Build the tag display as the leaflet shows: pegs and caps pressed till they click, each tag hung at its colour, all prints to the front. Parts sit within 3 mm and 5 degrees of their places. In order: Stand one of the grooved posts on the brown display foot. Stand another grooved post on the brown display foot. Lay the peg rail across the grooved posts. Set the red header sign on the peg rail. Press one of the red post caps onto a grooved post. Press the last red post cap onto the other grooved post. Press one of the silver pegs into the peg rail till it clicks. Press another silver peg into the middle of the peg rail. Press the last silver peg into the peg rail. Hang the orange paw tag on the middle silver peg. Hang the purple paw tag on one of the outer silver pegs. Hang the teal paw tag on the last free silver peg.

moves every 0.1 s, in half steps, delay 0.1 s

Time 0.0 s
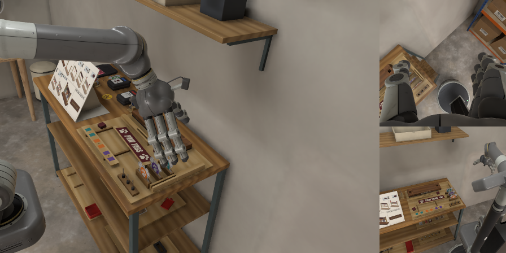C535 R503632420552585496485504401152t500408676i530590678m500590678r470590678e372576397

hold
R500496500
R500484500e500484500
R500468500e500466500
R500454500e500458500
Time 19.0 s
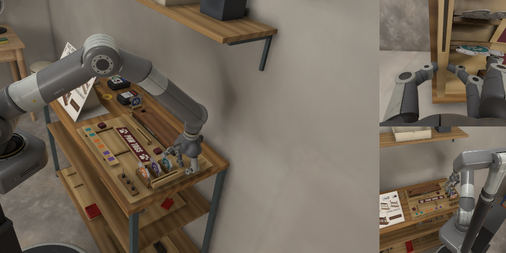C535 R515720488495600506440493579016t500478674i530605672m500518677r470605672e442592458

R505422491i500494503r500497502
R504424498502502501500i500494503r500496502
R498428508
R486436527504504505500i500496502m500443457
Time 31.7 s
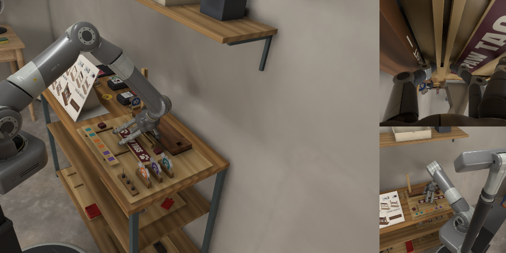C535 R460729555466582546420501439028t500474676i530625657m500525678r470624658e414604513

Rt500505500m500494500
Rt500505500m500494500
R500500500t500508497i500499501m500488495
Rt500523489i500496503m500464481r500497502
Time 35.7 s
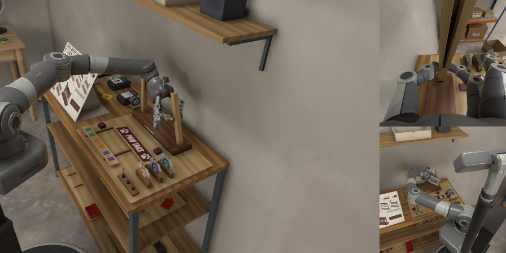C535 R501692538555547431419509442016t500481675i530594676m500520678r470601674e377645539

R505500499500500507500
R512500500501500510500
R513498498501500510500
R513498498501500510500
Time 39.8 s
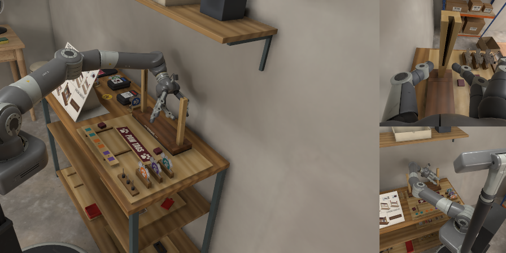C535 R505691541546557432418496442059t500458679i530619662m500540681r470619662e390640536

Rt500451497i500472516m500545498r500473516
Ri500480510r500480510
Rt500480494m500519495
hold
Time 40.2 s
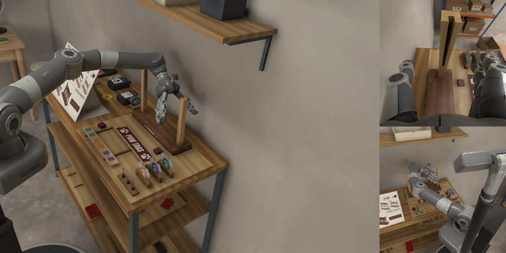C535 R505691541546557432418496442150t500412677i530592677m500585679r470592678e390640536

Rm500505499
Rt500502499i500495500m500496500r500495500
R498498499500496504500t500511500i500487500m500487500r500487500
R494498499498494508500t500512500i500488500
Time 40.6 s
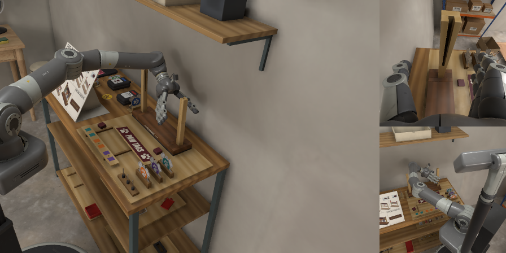C535 R505691541546558432419495441147t500413676i530585678m500583679r470584679e390639536

R488496497496490514500t500510500i500488500m500489500r500489500
R484494495494484522500t500507500i500488500m500489500r500489500
R478494494495480527500t500506500i500488500m500488500r500489500
R472496492493478531500t500506500i500488500m500489500r500489500
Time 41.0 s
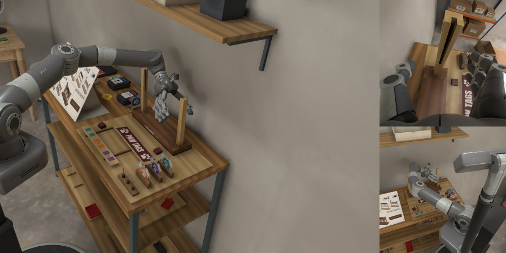C535 R501690540544562435428481433121t500424676i530569678m500568678r470570678e386633536

R467498492493476531500t500507500i500488500m500489500r500489500
R466500494493474531500t500508499i500488500m500489500r500489500
R464500494495474532500t500509499i500488500m500489500r500489500
R462500493495474532500t500509499i500488500m500488500r500488500
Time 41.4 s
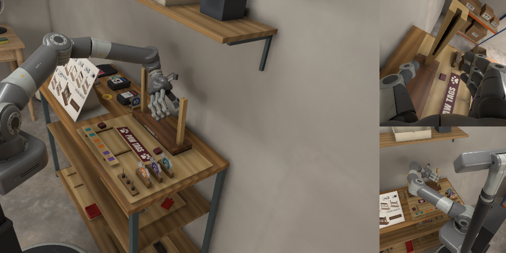C535 R494690538541569440449462422099t500433676i530554678m500555678r470556678e380622535

R460504492494474529500t500510500i500488500m500488500r500488500
R457504493494472529500t500511500i500488500m500488500r500488500
R456504495495472527500t500511500i500488500m500488500r500488500
R457504493495472527500t500511500i500488500m500488500r500488500
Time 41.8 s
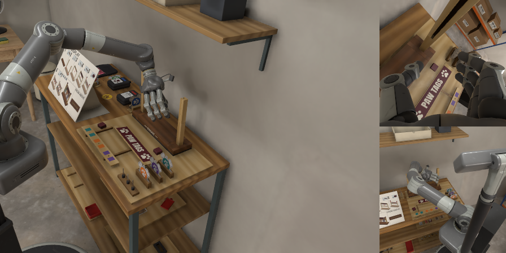C535 R484691537537575446477451416073t500444676i530540678m500541678r470542678e374611532

R457506493497470528500t500512500i500488500m500488500r500488500
R457506493497470528500t500512500i500488500m500487500r500487500
R457506493496470526500t500512500i500490500m500489500r500488500
R457508493496470526500t500512500i500495500m500494500r500494500
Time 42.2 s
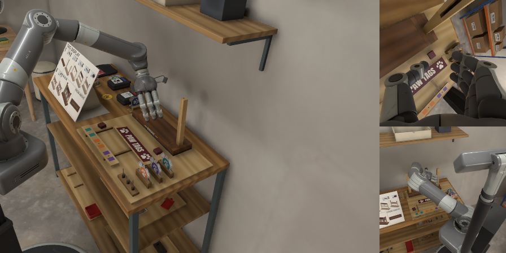C535 R475692536533581452508447416045t500457676i530526678m500526678r470527678e370600527

R455508494498470527500t500512500i500496500m500496500r500495500
R456508492499468525500t500512500i500498500
R457508493498468522500i500499500r500499500
R455508494498468522500t500510497i500494498m500494498r500494498
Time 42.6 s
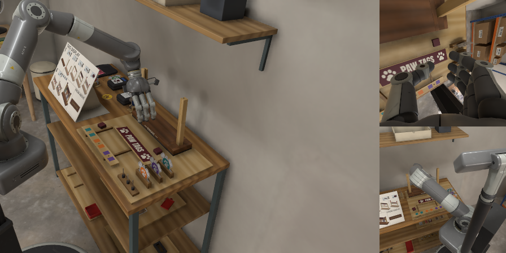C535 R465694534529586458537449422029t500470676i530522678m500522678r470522678e368590520

R455510494500466523500t500503500i500499500m500500499r500499500
R456510492500466523500t500507498i500497499m500497499r500496499
R457508493500466523500t500517494i500492497m500493497r500492497
R456510495501466522500t500501500i500501500m500501500r500501500
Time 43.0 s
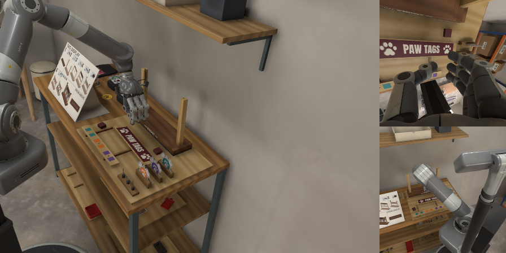C535 R455697533524590465565458436015t500480673i530518677m500518677r470517677e368581513

R455512494500466519500t500496502i500505501m500504501r500505501
R456510492500464519500m500506502
R457510493502464520500t500496502i500503501r500503501
R459512494503464518500
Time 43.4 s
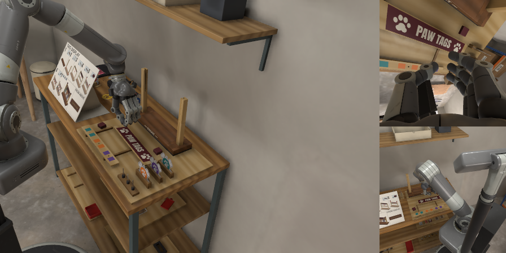C535 R445699532520594471585469457022t500477675i530522677m500521678r470522678e369574505

R457512493503464518500
R456512495503464518500
R459512494504464516500
R460512492505464515500
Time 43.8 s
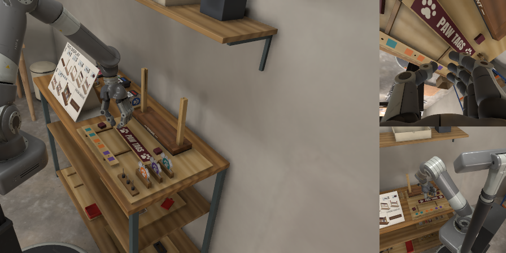C535 R436702531515597479597481482023t500476676i530522678m500522678r470522678e370569498

R460512492505462515500
R461514495505462515500
R464514494506462513500
R464514494506462513500
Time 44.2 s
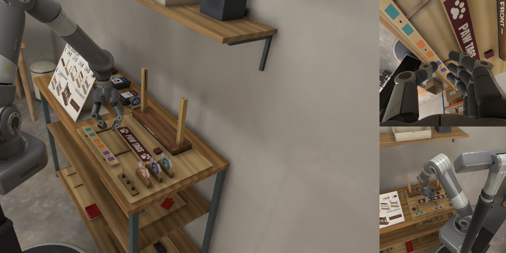C535 R427705530510599486599492511023t500476676i530522678m500522678r470522678e373565491

R466516494506462513500
R468516495507462511500
R473516495508462510500
R475516494508464510500
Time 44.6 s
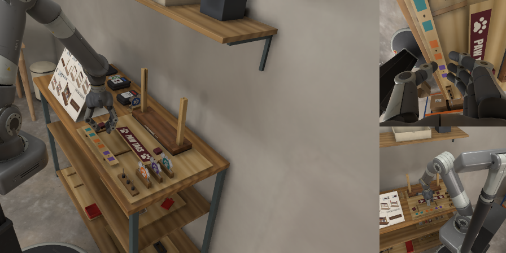C535 R420709529505600493592498540023t500476676i530522678m500522678r470522678e376563487

R481516496508468510500
R487514499508472507500
R492510498504480505500
R497506498503488502500
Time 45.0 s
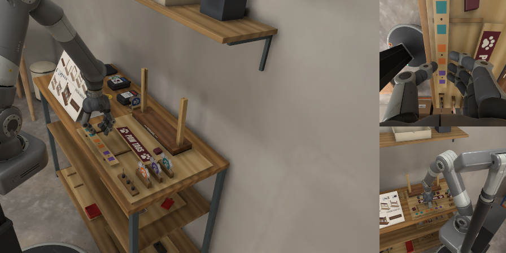C535 R417712528501600499581500558023t500476676i530522678m500522678r470522678e380563485

R498502499502494501500
R500500500
hold
hold
R500508500
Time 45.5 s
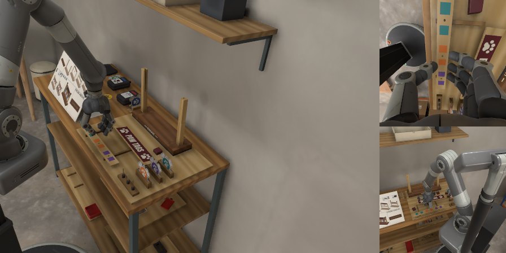C535 R416712528500600499580500560023t500476676i530522678m500522678r470522678e380563484

R500520500
R501532503
R501542503502500501500
R502546501
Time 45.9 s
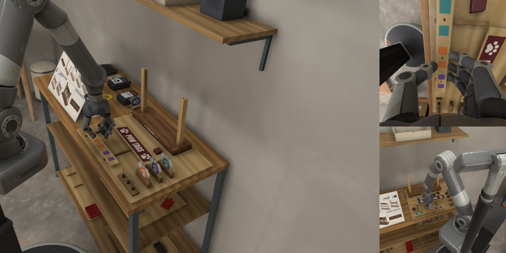C535 R416719529500600500580500560023t500476676i530522678m500522678r470522678e383566489

R502544501
R501534503
R500522500
R500512500
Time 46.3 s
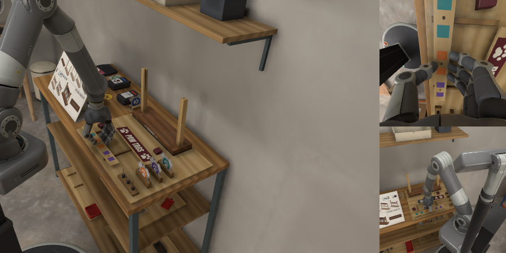C535 R417727529500600500580500560023t500476676i530522678m500522678r470522678e387570494

R500506500
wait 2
Rt500504500i500496500m500496500r500495500
hold
Ri500495500m500496500r500495500
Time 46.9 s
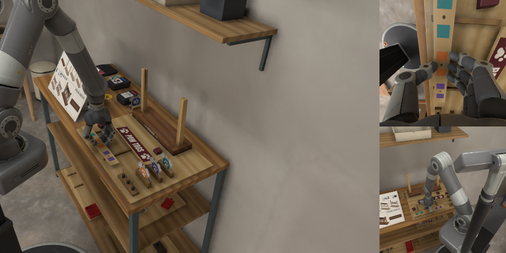C535 R417727529500600500580500560021t500477676i530521678m500521678r470521678e387570495

Rt500504500i500495500m500496500r500494499
Rt500499500i500495500m500496500r500494499
Ri500495500m500495500r500494500
Ri500499500m500501500r500498500
Rt500517494i500492497m500492497r500492497
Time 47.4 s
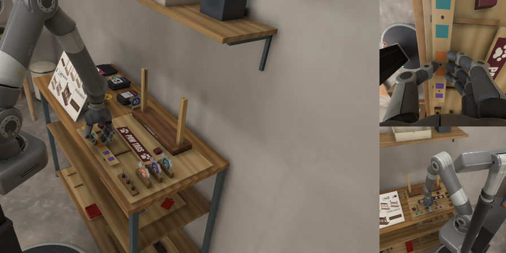C535 R417727529500600501580499560016t500477676i530516679m500517678r470516678e387570495

Rt500533485i500484493m500484493r500484493
Rt500544474i500476489m500477489r500477489
R497504498
R497500498
R498486499
R501468498500500500500
R508446502503500495500
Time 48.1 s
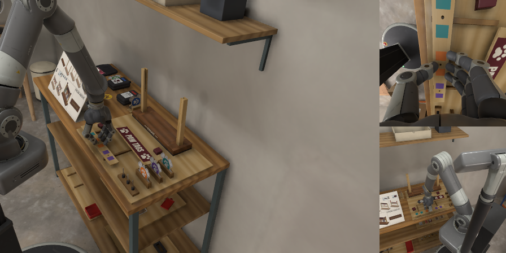C535 R417724529500600500580500560016t500477676i530517679m500517678r470517678e385568492

R515426507507502492500
R522414513509502489500
R535408519511500486500
R547408526512500484500
